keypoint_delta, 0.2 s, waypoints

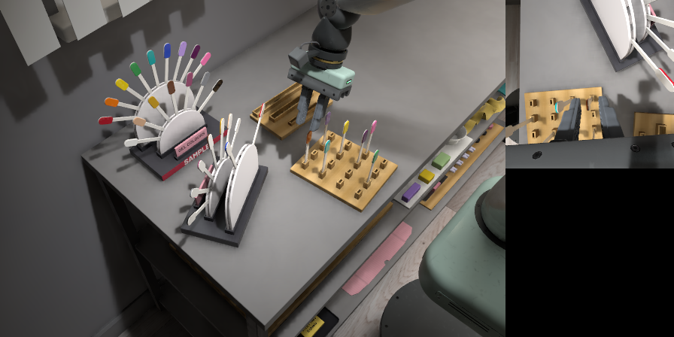R 80 643 670, -22 94 -27, -77 0 64, 22. Camera 793, -3 76 65, 100 4 0

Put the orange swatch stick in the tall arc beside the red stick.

R500502500
